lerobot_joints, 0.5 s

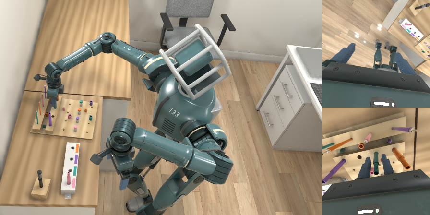R joints 80 65 -92 83 -93 78 -136, 483 -426 82, 0 0 -100, -42 -91 0, 30. L joints 148 39 -125 84 -49 101 -144, 440 253 451, 0 0 -100, 0 -100 0, 110. Torso joints 404. Base. Camera 734 791 1428, -41 -55 -72, -89 42 19
{"right_j1.pos": 80.1, "right_j2.pos": 64.6, "right_j3.pos": -92.2, "right_j4.pos": 83.0, "right_j5.pos": -93.1, "right_j6.pos": 78.4, "right_j7.pos": -136.3, "right_grip.pos": 27, "left_j1.pos": 147.9, "left_j2.pos": 38.8, "left_j3.pos": -124.9, "left_j4.pos": 84.0, "left_j5.pos": -49.0, "left_j6.pos": 101.5, "left_j7.pos": -144.5, "left_grip.pos": 100, "t1.pos": 403.7, "forward.pos": 0.0, "left.pos": 0.0, "turn_left.pos": 0.0}

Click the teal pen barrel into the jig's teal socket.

{"right_j1.pos": 80.0, "right_j2.pos": 64.6, "right_j3.pos": -92.2, "right_j4.pos": 82.9, "right_j5.pos": -93.1, "right_j6.pos": 78.2, "right_j7.pos": -136.3, "right_grip.pos": 0, "left_j1.pos": 147.9, "left_j2.pos": 38.8, "left_j3.pos": -124.9, "left_j4.pos": 84.0, "left_j5.pos": -49.0, "left_j6.pos": 101.5, "left_j7.pos": -144.5, "left_grip.pos": 100, "t1.pos": 403.7, "forward.pos": -0.2, "left.pos": -0.2, "turn_left.pos": 0.0}
